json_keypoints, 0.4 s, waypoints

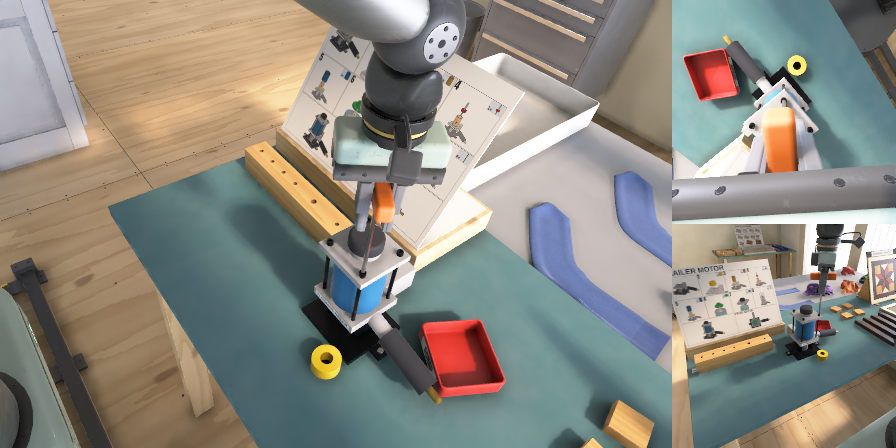R 503 -88 1097, 0 0 -100, -82 58 1, 19. Camera 200 -342 1474, 49 51 -71, 78 -62 9
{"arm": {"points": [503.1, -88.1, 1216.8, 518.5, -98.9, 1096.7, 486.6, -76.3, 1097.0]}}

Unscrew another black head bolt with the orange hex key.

{"arm": {"points": [502.8, -88.2, 1211.2, 508.9, -96.1, 1091.2, 496.7, -80.2, 1091.2]}}
